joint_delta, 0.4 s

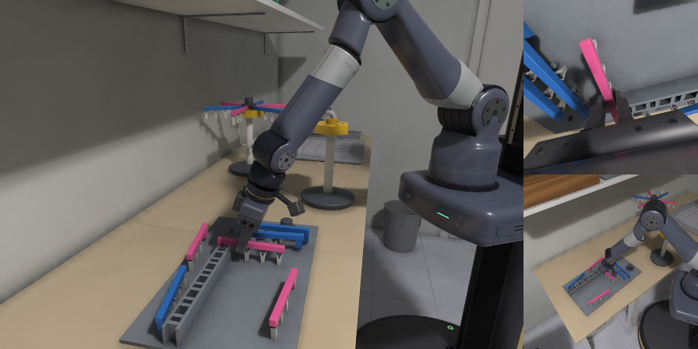R joints -2 57 84 -22 24 -131, 596 -20 789, 27 -15 -95, 46 89 -1, 20. Torso joints 508. Base. Camera 745 665 1178, -26 -91 -31, -96 27 0

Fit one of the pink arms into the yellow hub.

R500501499499500500480 B500500500
